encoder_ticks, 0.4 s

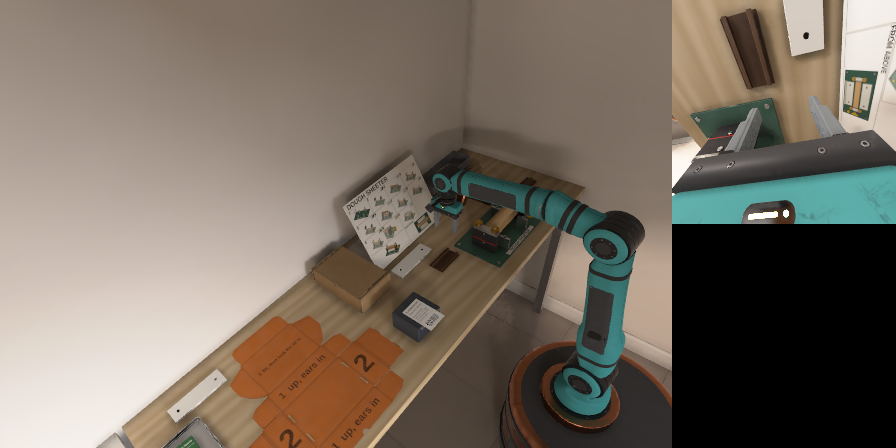R joints 23 3 96 0 81 85, 636 -244 107, 0 1 -100, 95 -31 0, 67. Base. Camera 347 1048 1269, 39 -66 -64, -90 -41 -13
2312,2079,3140,2053,2972,3015,67,0,0,2048

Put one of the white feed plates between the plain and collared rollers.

2199,2128,3121,2051,2942,3136,67,0,0,2048
